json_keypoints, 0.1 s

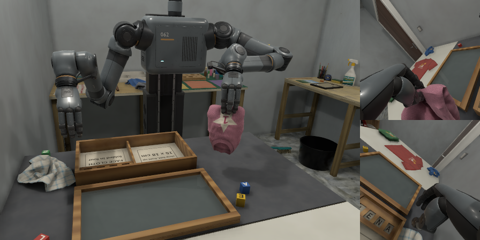R 437 -438 198, -1 0 -100, 100 0 -1, 30, tips 17 24 124, 26 70 125, 6 70 125, -15 70 121. L 505 48 255, 21 -11 -97, -86 45 -24, 0, tips 13 -37 123, 24 -52 125, 6 -54 126, -13 -48 121. Base. Camera 1278 -391 541, -88 31 -36, 32 95 4
{"right": {"points": [437.5, -438.3, 318.4, 411.5, -437.9, 198.6, 461.7, -437.7, 198.3], "thumb": [17.0, 23.6, 123.7], "index": [25.6, 70.4, 124.9], "middle": [5.6, 70.3, 124.9], "ring": [-14.7, 70.1, 120.9]}, "left": {"points": [479.9, 61.7, 371.4, 496.5, 52.4, 252.5, 513.7, 43.5, 257.3], "thumb": [13.3, -37.4, 123.5], "index": [23.9, -51.9, 124.9], "middle": [5.6, -54.2, 125.7], "ring": [-12.7, -48.2, 120.8]}, "base": [0.0, 0.0, 0.000]}

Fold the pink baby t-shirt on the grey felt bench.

{"right": {"points": [437.6, -438.6, 318.2, 411.6, -438.1, 198.4, 461.8, -437.9, 198.0], "thumb": [16.9, 23.3, 124.0], "index": [25.7, 70.6, 124.6], "middle": [5.6, 70.0, 124.8], "ring": [-14.3, 70.2, 120.8]}, "left": {"points": [485.3, 31.9, 370.8, 504.7, 23.1, 252.3, 522.6, 15.8, 257.4], "thumb": [20.3, -66.4, 110.7], "index": [22.9, -35.1, 117.2], "middle": [5.6, -43.7, 120.4], "ring": [-12.2, -48.7, 120.5]}}
